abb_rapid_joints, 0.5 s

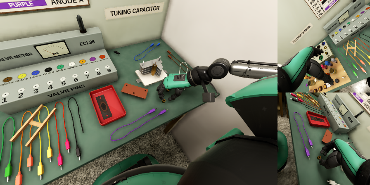R joints 76 114 -94 140 95 -33 -29, 309 -297 845, 0 1 -100, 71 70 0, 18, tips 15 30 124, 23 62 125, 6 63 125, -10 40 65, -21 39 59. L joints 85 127 -52 140 105 -65 20, 320 378 1071, 0 0 -100, -100 0 0, 96, tips 15 12 123, 21 -106 124, 4 -106 125, -13 -107 122, -28 -104 102. Torso joints 222. Base. Head -28 47. Camera 134 -37 1261, 49 -32 -81, -46 -89 7
T_ROB_R: MoveAbsJ [76.1,114.1,-93.8,140.0,95.1,-32.6,-28.6], vmax, fine, tool0;
T_ROB_R: g_MoveTo 17.7;
T_ROB_R: Set_thumb [15.0,29.9,124.4];
T_ROB_R: Set_index [23.4,62.4,125.0];
T_ROB_R: Set_middle [6.3,62.8,125.0];
T_ROB_R: Set_ring [-9.8,40.2,65.4];
T_ROB_R: Set_little [-21.1,39.1,59.3];
T_ROB_L: MoveAbsJ [85.0,127.5,-51.6,140.2,104.9,-65.4,19.7], vmax, fine, tool0;
T_ROB_L: g_MoveTo 96.0;
T_ROB_L: Set_thumb [15.1,12.0,123.1];
T_ROB_L: Set_index [21.1,-105.7,124.2];
T_ROB_L: Set_middle [4.0,-106.2,125.3];
T_ROB_L: Set_ring [-12.5,-106.9,121.5];
T_ROB_L: Set_little [-28.1,-104.4,102.2];
Set_torso [221.6];
Set_base [0.0,0.0,0.0];
Set_head [-27.6,47.0];

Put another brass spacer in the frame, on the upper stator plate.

T_ROB_R: MoveAbsJ [75.8,113.6,-94.1,139.6,94.8,-32.2,-28.6], vmax, fine, tool0;
T_ROB_R: g_MoveTo 17.9;
T_ROB_R: Set_thumb [15.0,30.9,124.4];
T_ROB_R: Set_index [23.6,62.5,125.3];
T_ROB_R: Set_middle [6.6,63.4,125.2];
T_ROB_R: Set_ring [-9.9,40.2,65.7];
T_ROB_R: Set_little [-20.6,39.2,59.5];
Set_base [-0.1,0.0,0.0];
